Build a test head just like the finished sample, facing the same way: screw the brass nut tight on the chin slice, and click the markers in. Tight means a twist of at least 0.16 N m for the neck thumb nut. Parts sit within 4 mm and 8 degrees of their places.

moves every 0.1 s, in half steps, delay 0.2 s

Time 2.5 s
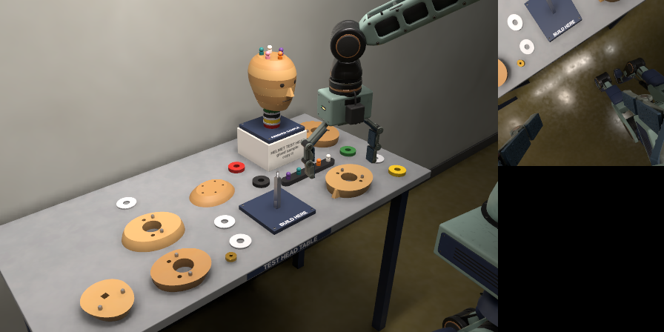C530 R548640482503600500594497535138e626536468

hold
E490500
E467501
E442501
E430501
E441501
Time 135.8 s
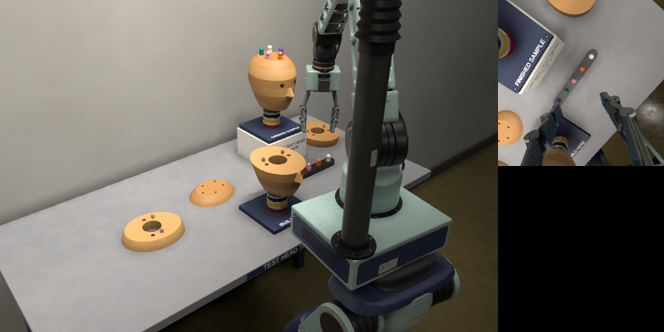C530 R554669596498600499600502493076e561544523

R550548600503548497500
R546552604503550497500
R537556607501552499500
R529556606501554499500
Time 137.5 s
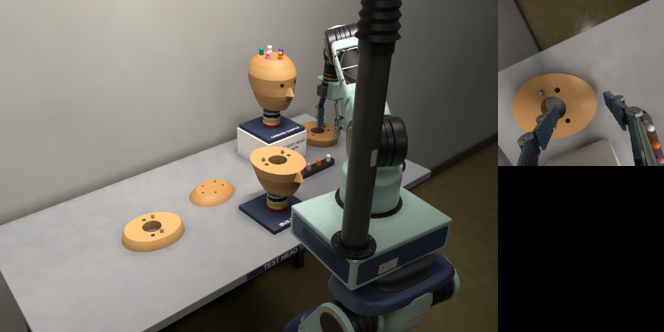C530 R571697652500600500549500413086e561597569

R497550503
R500542500
R500524500
R500508500
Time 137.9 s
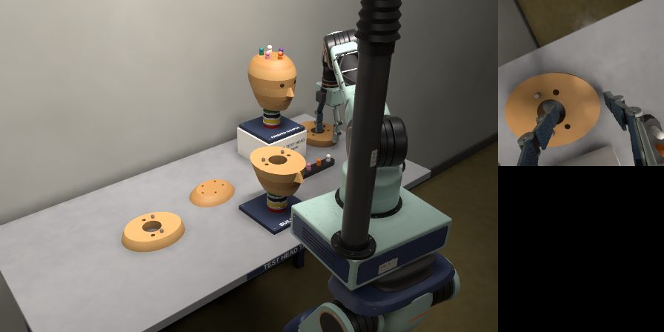C530 R570704652500600499550499413086e561602571

hold
R500500500500500500469
hold
hold
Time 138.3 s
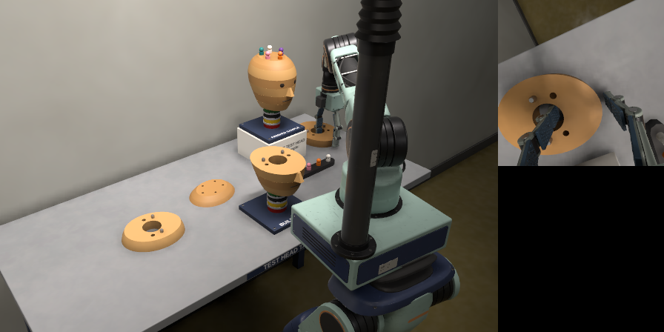C530 R570708652500600500550500413086e561604571

hold
hold
hold
hold
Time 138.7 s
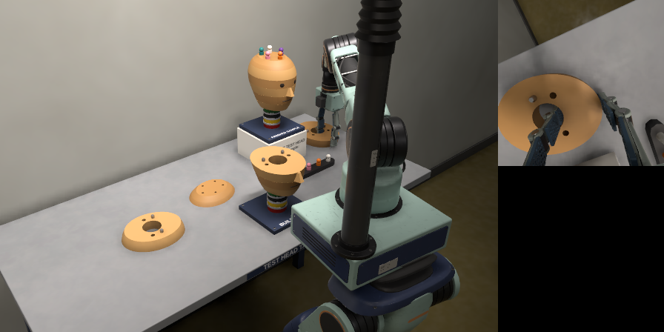C530 R570708652500600500550500413066e561604571

hold
R501470499500498500500
R506436495500494500500
R516404482501478501500
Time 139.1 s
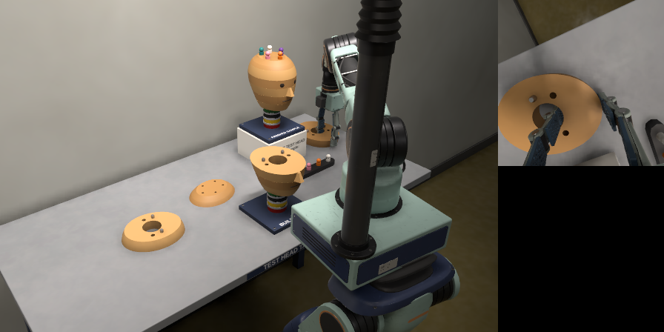C530 R570706652500600499551499414065e561603571

R527394467501460501500
R532396455501446501500
R533408444500436500500
R524426437500430500500
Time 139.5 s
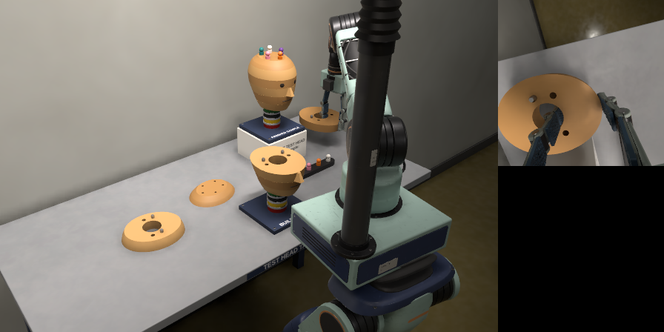C530 R574687647500600500568500427065e563589566

R513440434500426500500
R499454431500426500500
R489464429500428500500
R478470428499428501500
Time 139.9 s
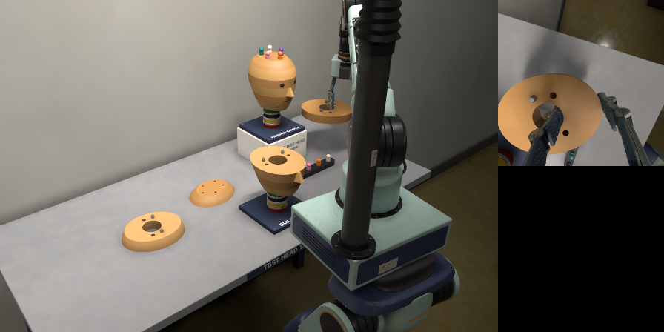C530 R579672633500600501596500472065e567569554

R468474426499426501500
R455476427499428501500
R444474426499428501500
R432470424499428501500
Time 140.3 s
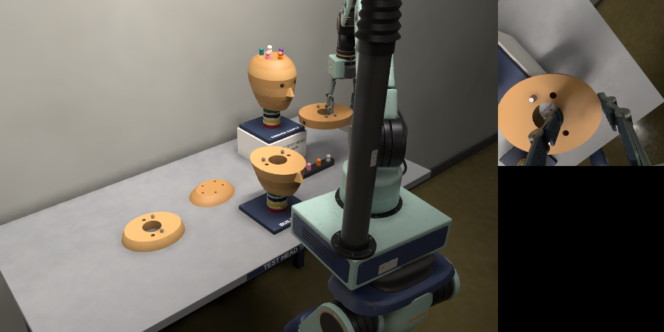C530 R574667617500600501596499527065e569556541

R423468424499428501500
R419468425499430501500
R412470426499432501500
R410472428497436500500
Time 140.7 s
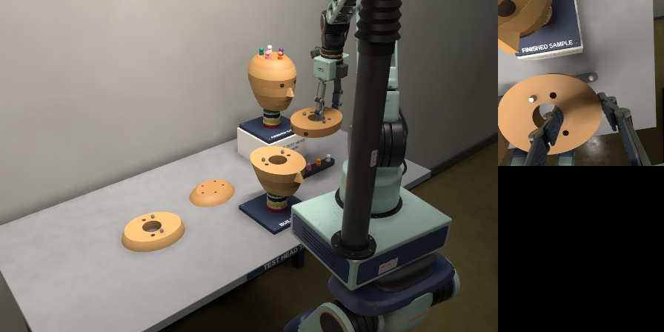C530 R558660601501600501567499574065e567546527

R407474427497436500500
R409478426497436503500
R410484425497436503500
R410492425497438500500
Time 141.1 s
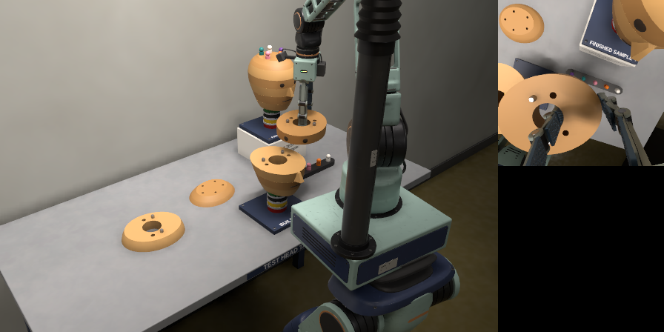C530 R538655585501600501523498597065e563540514

R409498423497436500500
R412508421497434500500
R419516422499434501500
R435522437497444503500
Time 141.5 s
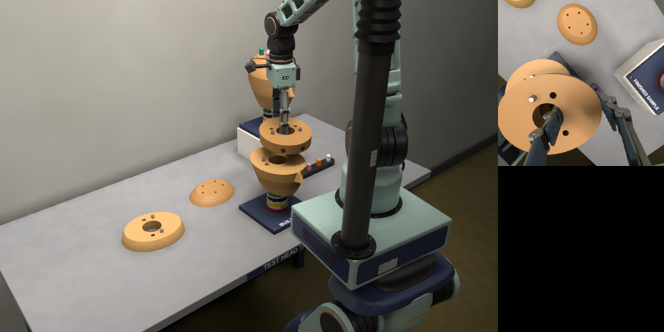C530 R516654566501600501468499595065e559537505

R453520454496458501500
R474512475497478500500
hold
hold
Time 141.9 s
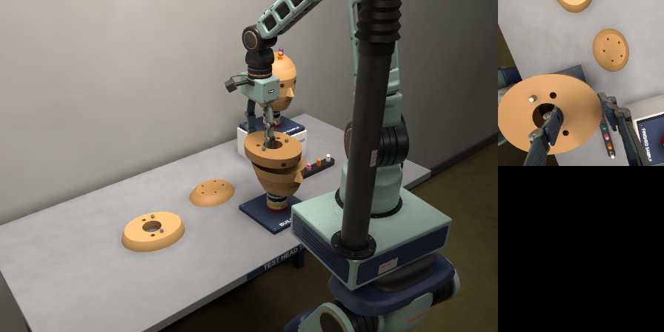C530 R505659556500600501440500580065e557538505

R501498501497500500500
hold
hold
R517504509
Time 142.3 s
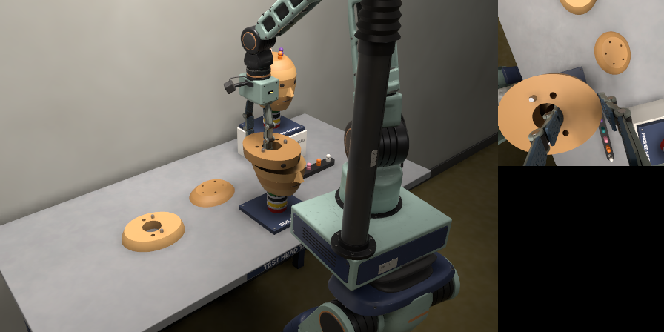C530 R505659556500600500439500579065e557538505

R529512517
R522516512
R510514505
R501514501
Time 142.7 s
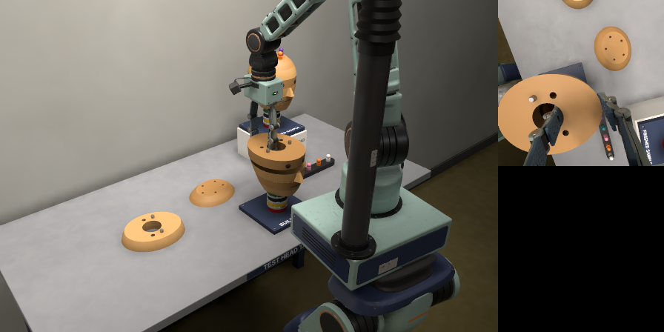C530 R509661558500600500439500579065e557538506

R500514500
R500510500
hold
hold
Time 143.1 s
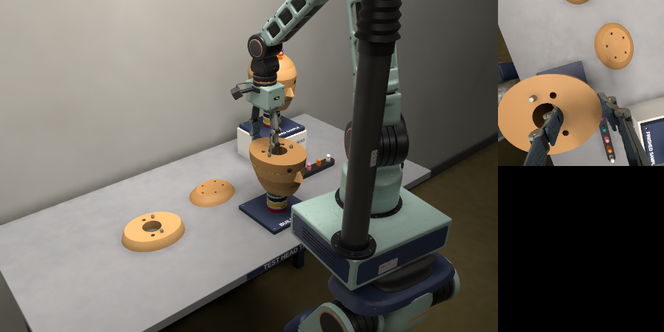C530 R510664558500600500439500579065e557539509

R500498500
hold
R500498500499500499500
hold
R500500500500500500517
hold
